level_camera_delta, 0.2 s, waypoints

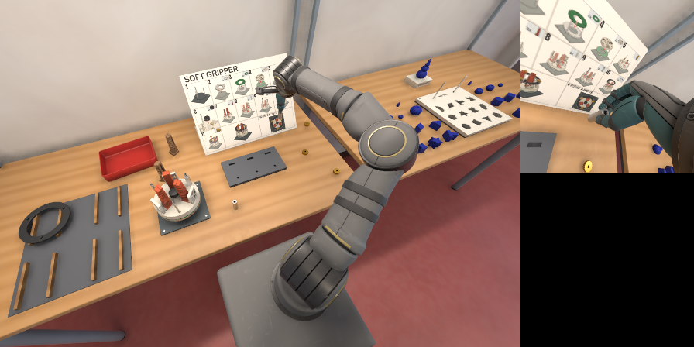R 73 482 645, 0 100 0, 12 0 99, 8, tips 13 29 105, 20 50 105, 5 49 105. Base. Camera 662, 0 80 59, 100 0 0

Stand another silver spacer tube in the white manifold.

R499492500500500500492t501512496i499495499m500494498 B500500500
